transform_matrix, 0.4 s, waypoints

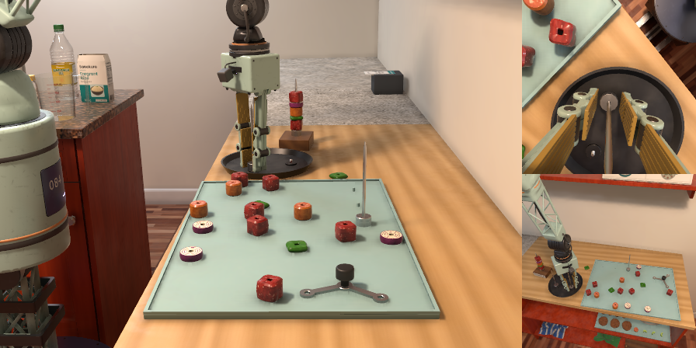R 633 -46 917, 0 0 -100, -63 78 0, 37. Base. Camera 744 -1412 1308, -7 95 -30, 100 6 -3
matrix: -0.776 -0.631 -0.001 0.633 -0.631 0.776 -0.003 -0.046 0.003 -0.002 -1.000 0.917; gripper: 0.037
base: 0.000 0.000 0.000

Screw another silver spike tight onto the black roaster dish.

matrix: -0.204 -0.979 0.002 0.633 -0.979 0.204 -0.003 -0.046 0.003 -0.002 -1.000 0.917
